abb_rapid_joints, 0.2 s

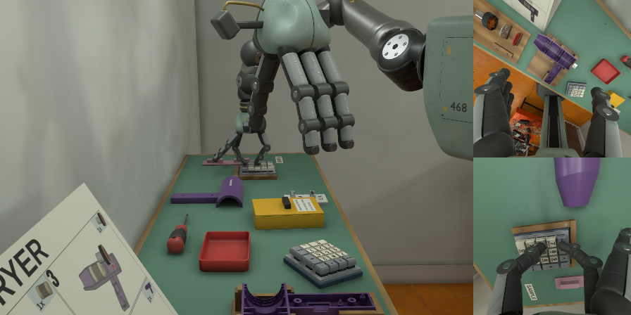R joints 35 120 -61 108 -61 17 122, 245 -650 52, 1 0 -100, 84 -55 1, 20, tips 0 -20 145, 23 102 130, 0 18 147, -23 102 129. L joints 136 -2 -134 62 -77 60 -128, 607 66 303, 0 0 -100, 0 -100 0, 126, tips 0 76 145, 23 -74 147, 0 -74 147, -23 -74 147. Torso joints 632. Base. Camera 921 519 407, -46 -85 -25, -88 48 -2
T_ROB_R: MoveAbsJ [34.8,120.4,-61.2,107.6,-61.0,16.7,122.0], vmax, fine, tool0;
T_ROB_R: g_MoveTo 19.9;
T_ROB_R: Set_thumb [0.0,-19.8,144.6];
T_ROB_R: Set_index [23.0,101.7,130.1];
T_ROB_R: Set_middle [0.0,17.9,146.6];
T_ROB_R: Set_ring [-23.0,102.5,129.3];
T_ROB_L: MoveAbsJ [135.7,-2.3,-134.2,61.9,-77.1,60.5,-127.8], vmax, fine, tool0;
T_ROB_L: g_MoveTo 126.1;
T_ROB_L: Set_thumb [0.0,75.7,144.9];
T_ROB_L: Set_index [23.0,-74.0,146.6];
T_ROB_L: Set_middle [0.0,-74.0,146.6];
T_ROB_L: Set_ring [-23.0,-74.0,146.5];
Set_torso [631.6];
Set_base [0.0,0.0,0.0];

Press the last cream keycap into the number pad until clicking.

T_ROB_R: MoveAbsJ [34.7,120.2,-60.6,107.4,-61.5,16.9,122.1], vmax, fine, tool0;
T_ROB_R: g_MoveTo 11.3;
T_ROB_R: Set_thumb [0.0,-15.8,144.6];
T_ROB_R: Set_index [23.0,102.4,129.7];
T_ROB_R: Set_middle [0.0,13.1,146.7];
T_ROB_R: Set_ring [-23.0,102.3,129.6];
Set_base [0.0,0.1,0.0];
